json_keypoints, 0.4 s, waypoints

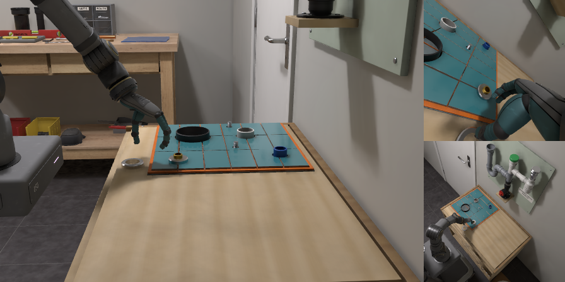R 399 90 73, 1 0 -100, 90 -43 1, 57, tips 12 5 104, 18 74 105, 3 74 105. Base. Camera 482 -928 406, 5 95 -31, 100 -6 0
{"arm": {"points": [397.6, 89.8, 193.1, 363.9, 106.6, 72.8, 433.4, 73.8, 73.3], "thumb": [12.1, 4.7, 104.3], "index": [18.2, 74.0, 105.2], "middle": [3.5, 74.3, 105.3]}, "base": [0.0, 0.0, 0.000]}

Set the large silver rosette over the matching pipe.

{"arm": {"points": [354.5, 94.3, 168.2, 328.6, 120.5, 47.7, 383.0, 66.0, 48.7], "thumb": [12.0, 4.3, 104.3], "index": [18.2, 74.5, 105.2], "middle": [3.5, 74.1, 105.3]}, "base": [0.1, 0.0, 0.000]}
